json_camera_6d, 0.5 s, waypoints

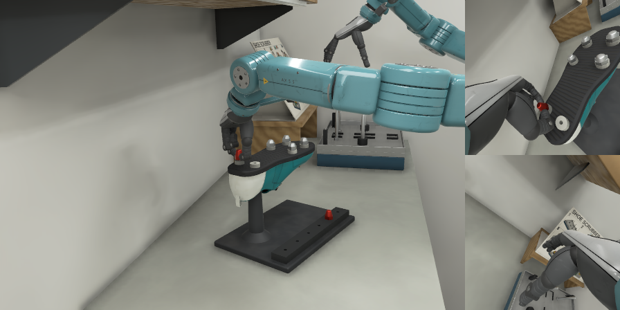R 341 -273 1297, 5 96 28, -88 -9 47, 96, tips 15 -12 123, 21 106 124, 4 106 125. L 12 12 936, 5 96 27, 48 22 -85, 6, tips 18 -32 106, 18 -61 108, 7 -45 63. Base. Camera 470, -5 -96 -28
{"right": {"position": [0.341, -0.273, 1.297], "rotation": [-0.477, 0.267, -0.837, -0.878, -0.093, 0.470], "gripper": 0.096, "thumb": [0.015, -0.012, 0.123], "index": [0.021, 0.106, 0.124], "middle": [0.004, 0.106, 0.125]}, "left": {"position": [0.012, 0.012, 0.936], "rotation": [0.875, -0.173, 0.452, 0.481, 0.215, -0.850], "gripper": 0.006, "thumb": [0.018, -0.032, 0.106], "index": [0.018, -0.061, 0.108], "middle": [0.007, -0.045, 0.063]}, "base": [0.000, 0.000, 0.000]}

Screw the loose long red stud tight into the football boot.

{"right": {"position": [0.340, -0.272, 1.297], "rotation": [-0.477, 0.267, -0.838, -0.878, -0.092, 0.470], "gripper": 0.096, "thumb": [0.015, -0.012, 0.123], "index": [0.021, 0.106, 0.124], "middle": [0.004, 0.106, 0.125]}, "left": {"position": [0.012, 0.013, 0.936], "rotation": [0.830, -0.191, 0.524, 0.555, 0.203, -0.806], "gripper": 0.012, "thumb": [0.017, -0.027, 0.107], "index": [0.018, -0.066, 0.108], "middle": [0.007, -0.044, 0.063]}, "base": [0.000, 0.000, 0.000]}
